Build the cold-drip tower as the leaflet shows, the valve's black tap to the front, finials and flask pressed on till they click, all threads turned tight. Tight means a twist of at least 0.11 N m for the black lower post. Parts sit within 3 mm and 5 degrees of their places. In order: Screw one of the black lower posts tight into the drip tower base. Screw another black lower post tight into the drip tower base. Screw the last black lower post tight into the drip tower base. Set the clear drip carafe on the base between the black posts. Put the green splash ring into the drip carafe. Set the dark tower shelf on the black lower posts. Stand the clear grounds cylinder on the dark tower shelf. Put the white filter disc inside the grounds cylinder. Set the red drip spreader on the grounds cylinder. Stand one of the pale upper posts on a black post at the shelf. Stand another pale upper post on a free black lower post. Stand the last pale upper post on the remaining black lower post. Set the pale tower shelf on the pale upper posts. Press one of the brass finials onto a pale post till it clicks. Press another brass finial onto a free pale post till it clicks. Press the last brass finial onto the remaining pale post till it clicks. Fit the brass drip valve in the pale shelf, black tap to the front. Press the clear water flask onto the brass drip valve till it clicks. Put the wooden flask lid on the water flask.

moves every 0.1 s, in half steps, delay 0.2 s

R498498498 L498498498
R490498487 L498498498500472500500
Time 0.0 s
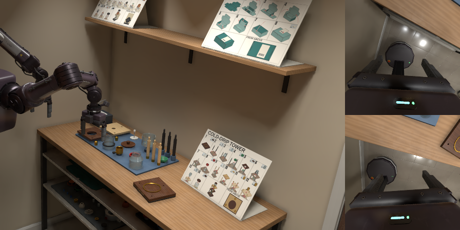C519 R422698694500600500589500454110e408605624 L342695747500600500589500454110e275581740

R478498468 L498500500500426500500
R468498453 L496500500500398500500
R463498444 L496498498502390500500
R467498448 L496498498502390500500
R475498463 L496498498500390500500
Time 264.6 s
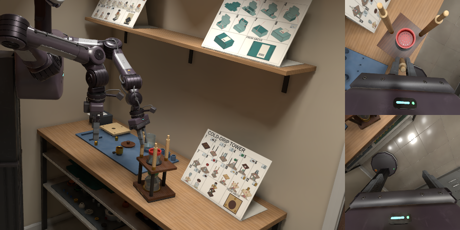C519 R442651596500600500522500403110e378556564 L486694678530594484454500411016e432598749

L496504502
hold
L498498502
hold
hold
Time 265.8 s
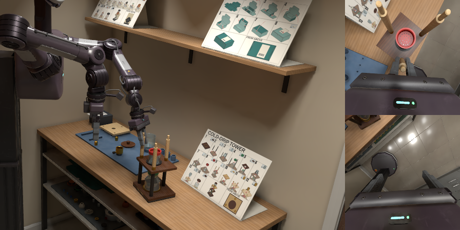C519 R442651596500600500522500403110e378556564 L486694678530594484454500411016e432598749

hold
hold
hold
hold
L496472500
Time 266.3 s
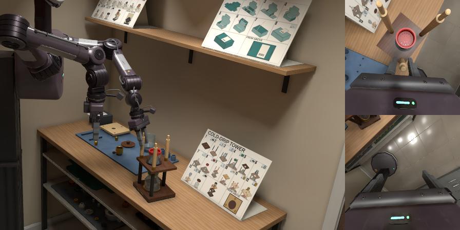C519 R442651596500600500522500403110e378556564 L486694678531594484454500411029e432598749

L496444500
L496426502
L495422505502500500540e496454502
L493434513502498502540
L489454527500494502540
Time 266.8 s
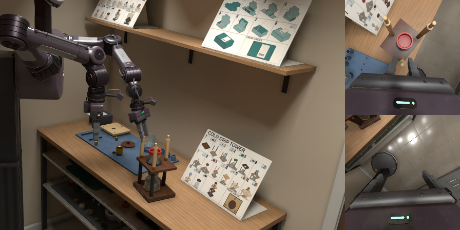C519 R442651596500600500522500403110e378556564 L486682678531594484454500411029e432593751

L479482557500488504540
L472504586502482504540
L466522601501478506528e478508565
L464534603501478506500e472510568
L464540601503478506500e469514564
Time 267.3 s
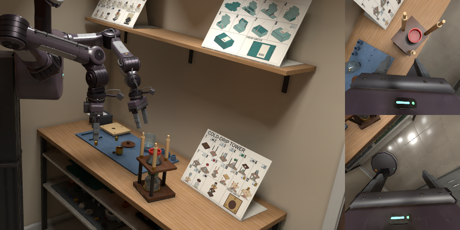C519 R442651596500600500523500403110e378556564 L480677695529595490466500406079e427588765

L464542599503476506500e469518558
L466542599501476506500e467522556
L465544597501478508500e462520555
L466544599501478506500e460516551
L466544599501478506500
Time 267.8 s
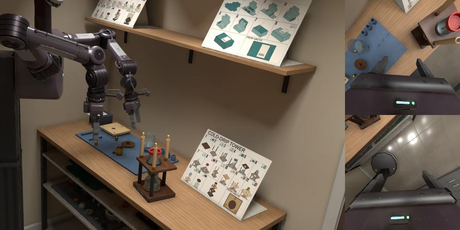C519 R442651596500600500522500403110e378556564 L471688722525597497487500401079e417592783

L466542599501478506500
L466542599501478506500
L466544599499478506500e453516542
L466544599499478506500e454512534
L466544599499478506500e455512530
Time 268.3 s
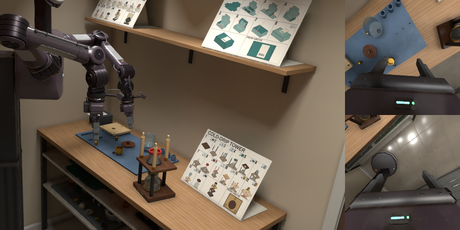C519 R442651596500600500522500403110e378556564 L463701750519598502509500400079e404597796

L463544597499478506500
L465542597499478506500
L465542597499478506500
L465542597498478504500e469514514
L465544597498478504500e473510511
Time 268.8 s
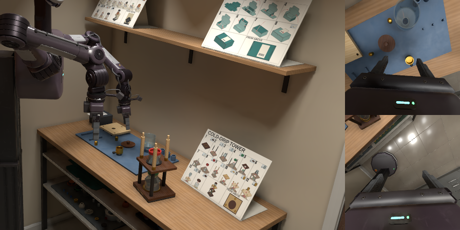C519 R442651596500600500522500403110e378556564 L454713777512599503530500404079e391601804

L467542597498478504500
L465542595497478506500e477528507
L467542595497478506500
L465544595498478504500
L467542595498478504500
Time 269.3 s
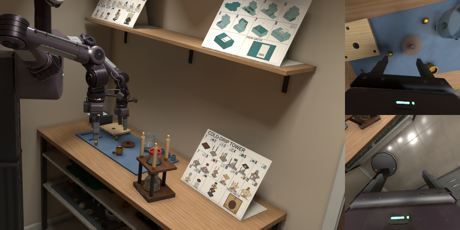C519 R441651596500600500522500403110e378557564 L445726804506600503549500413079e384607806

L465542593497478504500
L470538584497480504500
L474532572498482504500
L482522551498486502500
L486514534500492500500
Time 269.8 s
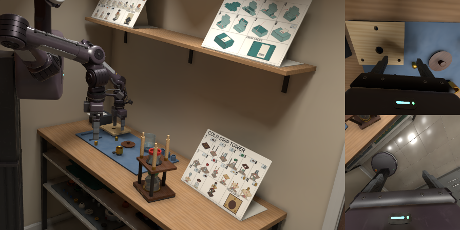C519 R441651597500600500522500403110e378557564 L437737828501600501565500424079e386615804

L492504515500496500500
L496500502
Le511498495
hold
hold
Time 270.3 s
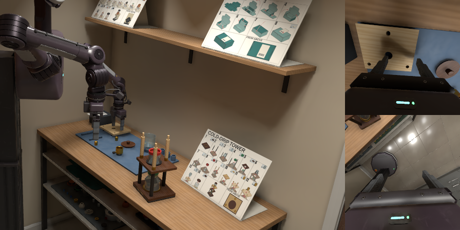C519 R441651597500600500522500403110e378557564 L435739832501600500568500427079e388617802

hold
L498502500
L500506500
L500508498
L500508498
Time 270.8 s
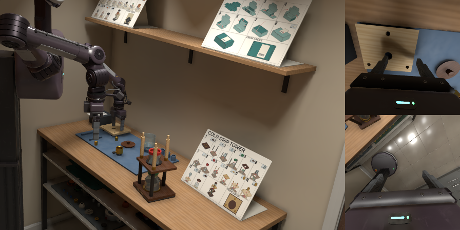C519 R441651597500600500522500403110e378556564 L436740833501600500568500427079e388617802

L502508500
L500510500
L498508498
L498506498
L500506498
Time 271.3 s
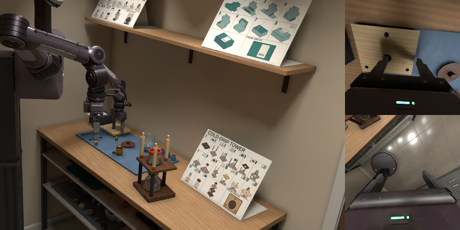C519 R442651597500600500522500403110e378556564 L436743833501600500568500427079e390621800

L498508498
L498508500
L498508498
L498506498
L498506498
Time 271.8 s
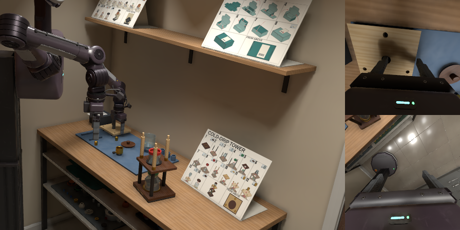C519 R442651597500600500522500403110e378556564 L436745833501600500568500427079e392623799

hold
hold
L498498500
hold
L498498498500500500460
L498498498500500500460
L498498498500500500460
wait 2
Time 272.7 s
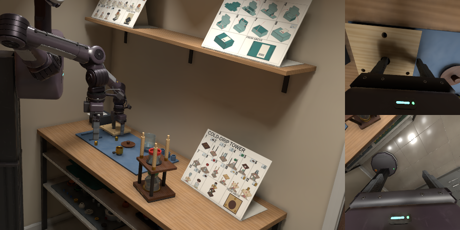C519 R442651597500600500522500403110e378556564 L436746833501600500568500427079e392624798

L498498500500500500460
L498498500500500500490
L498498498500502500490
L498498498500500500490
L498498498500500500500
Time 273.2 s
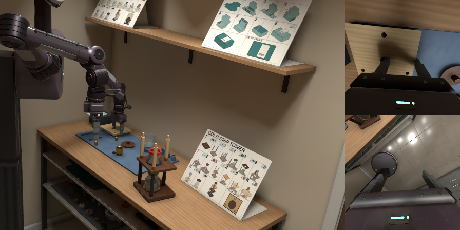C519 R441651597500600500522500403110e378556564 L436746833501600500568500427067e392624798

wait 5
L500498496
hold
hold
L498498498
hold
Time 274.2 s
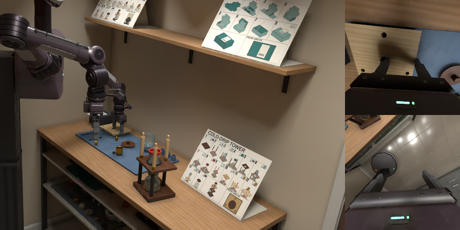C519 R442651597500600500522500403110e378556564 L437746832501600500568500427067e392624798

L498494498
L498476496
L499454490
L502436466500506500500
L507428439500510500500
L511430420500512500500e479446523
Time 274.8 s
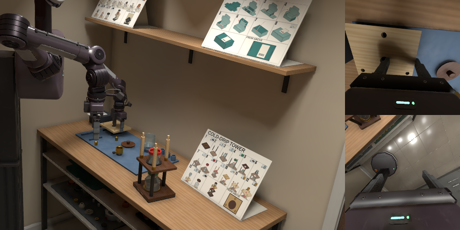C519 R442651597500600500522500403110e378556564 L437738829501600500567499425067e387616803

L512438412500514502500
L512448416500514502500
L511458428500512500500
L506470447500510500500
L504478465
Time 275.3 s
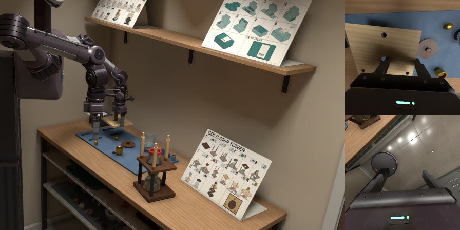C519 R442651596500600500522500403110e378557564 L440723808500600500557500418067e382606807

L500488484500502500500
hold
hold
hold
L498498498
hold
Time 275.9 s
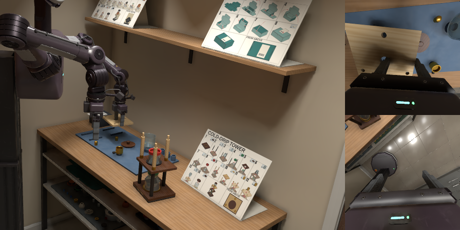C519 R442651597500600500522500403110e378556564 L441720803500600500555500416067e381605807

B501497501
B503490503
B505483505
B506476506
B508470508
B510464510
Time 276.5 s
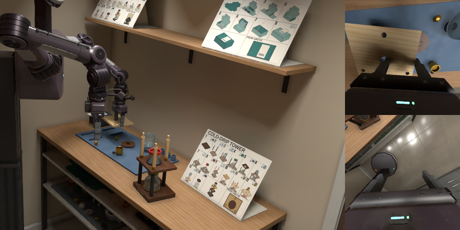C519 R445651594500600500524500403110e383557558 L441721800501600500556500417067e383605802

B511458511
B512453512
B514449514
B516446515
B517443516
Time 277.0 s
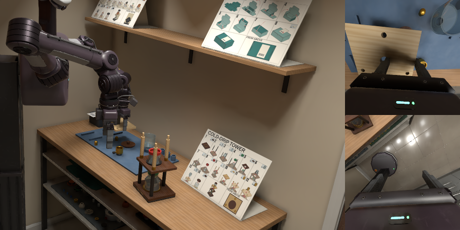C519 R457651579500600500527500404110e396557543 L447720785500600500559500419067e388605786

B517440517
B517437517
B518436517
B518436518
B518437518
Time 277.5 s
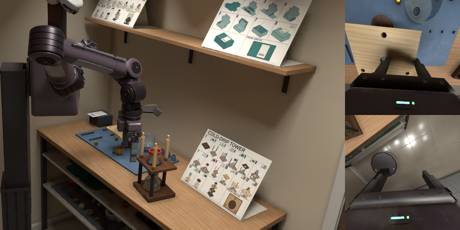C519 R483651554500600500534500406110e427557511 L458720759500600500564500423067e400605753

B517438517
B517440516
B516443516
B515446515
B514450514
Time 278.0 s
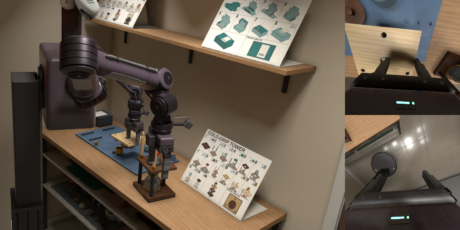C519 R509651531500600500540500408110e455557485 L470720734500600500569500428067e412605725

B513454512
B511459511
B509465510
B508471508
B507477506
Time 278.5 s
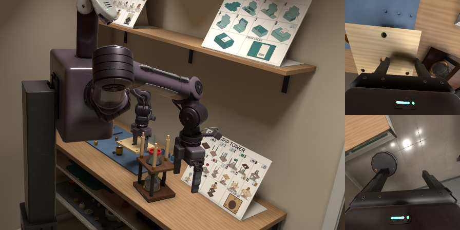C519 R529651515500600500544500410110e476556468 L481720716500600500573500431067e422605706

B505483505
B502490503
hold
hold
hold
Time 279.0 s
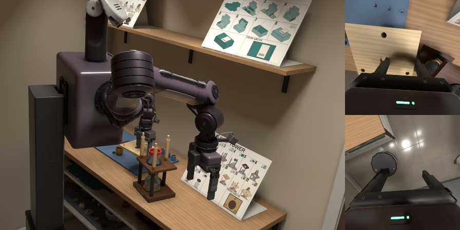C519 R537651510500600500546500411110e483556463 L485720710500600500574500433067e425605700

hold
hold
hold
hold
hold
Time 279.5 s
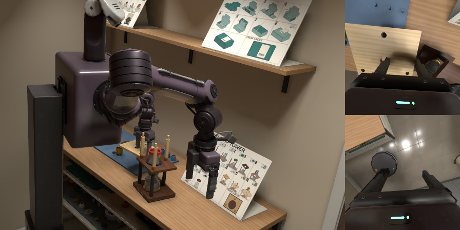C519 R536651511500600500546500411110e483557463 L484720711500600500574500433067e425605700

hold
hold
L498474498
L500448498
L503424496
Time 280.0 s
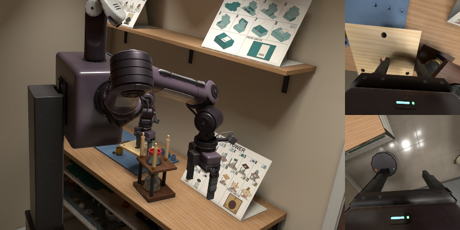C519 R536651510500600500546500411110e483556463 L484720710500600500574500433067e425604700

L507408491500502500500
L512400486500504500500
L518402484500504502500e500468500
L527406477500504502500e512466501
L536410467500506500500e520472500
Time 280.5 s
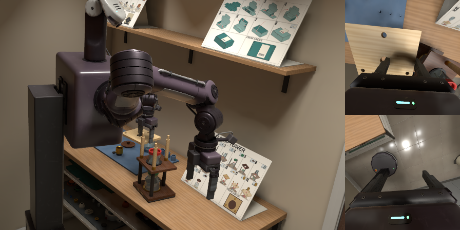C519 R536651510500600500546500411110e483556463 L486697708501600500573500431067e419597700

L545420456500510500500e536462498
L552432445500512500500e554448494
L551448435500514502500e559456491
L549462422500514502500e561460487
L538478411500514500500e557468485
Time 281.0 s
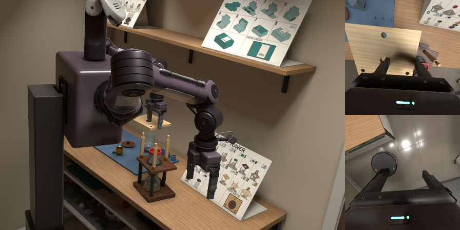C519 R536651510500600500546500411110e483556463 L498676697501600500567500426067e429586699

L525488404500516500500e545480489
L508494402500516500500e541490489
L498500403500514500500e537494489
L494508418500512498500
L492516436500510500500
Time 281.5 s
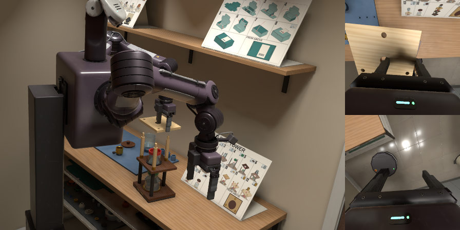C519 R536651510500600500546500411110e483557463 L506672672500600501556501417067e441581696

L493520463500506500500
L496520484
L496512497
hold
hold
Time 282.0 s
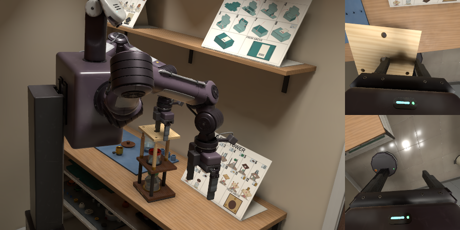C519 R536651510500600500546500411110e483557463 L505677660500600500550500414067e445583695

hold
hold
L498498500
hold
L498500502
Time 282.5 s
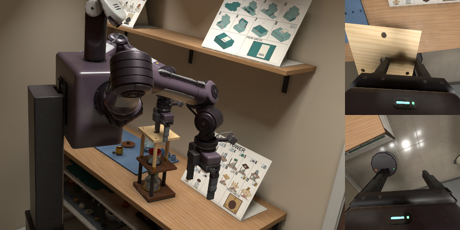C519 R536651510500600500546500411110e483557463 L505677660500600500550500414067e445583695

hold
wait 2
L496498500
L498502500500500498500
L498506500
L496508500
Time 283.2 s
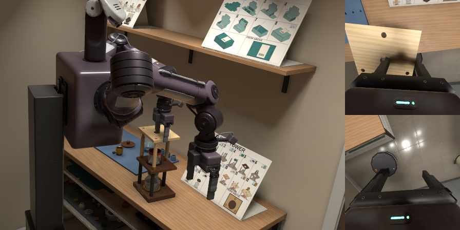C519 R536651510500600500546500411110e483557463 L505677660501600500550500414067e444583695

L498506500
L498508500
L498508500
L498508500
L498508500
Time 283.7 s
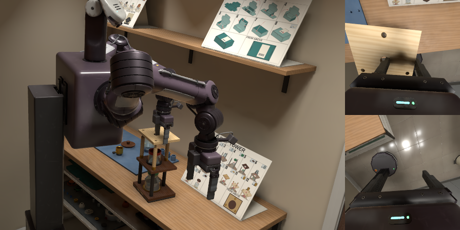C519 R536651510500600500546500411110e483557463 L505680660501600500550500414067e445584695

L496508500
L496508500
L496508500
L498508500
L498508500
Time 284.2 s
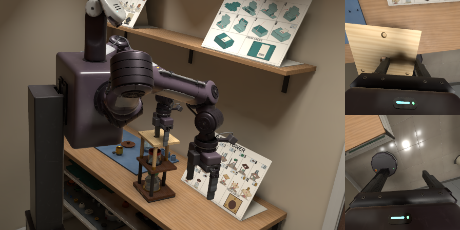C519 R536651510500600500546500411110e483557463 L505683660501600500550500414067e445586695

L498508500
L496508500
L496504500
hold
hold
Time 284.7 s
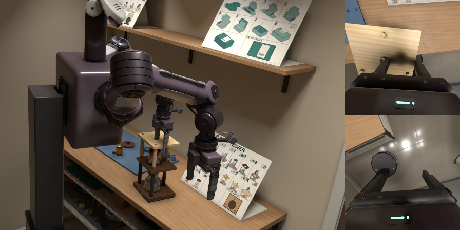C519 R536651510500600500546500411110e483557463 L505685660501600500551500414067e446587695

hold
L498498500
hold
hold
hold
L496500500500500500512
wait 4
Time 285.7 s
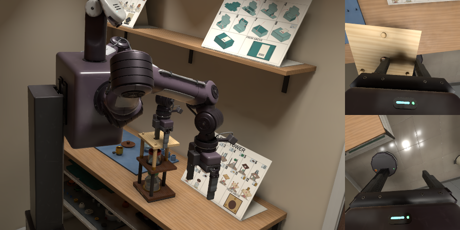C519 R536651510500600500546500411110e483557463 L505685660501600500550500414067e446587695

hold
L498492500
L498476500
L496464502500502498500
L494462515502504496500
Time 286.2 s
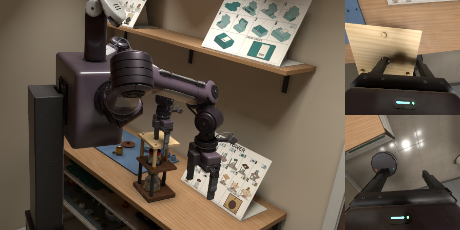C519 R536651510500600500546500411110e483557463 L505684660500600500550500414079e446586695

L494466535505506491460
L494472563508512487500
L490482588510516483500
L488492600510520479500e407512515
L488498602509520477500e404518510
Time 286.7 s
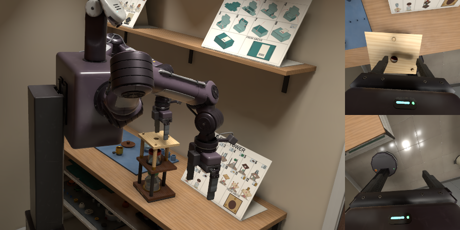C519 R536651510500600500546500411110e483557463 L505675670509600504544500410076e432585698

L490500598509520477500e410524503
L493500592509518477500e421530497
L493500579508516481500e431524494
L494500563506514485500
L495498543505510487500
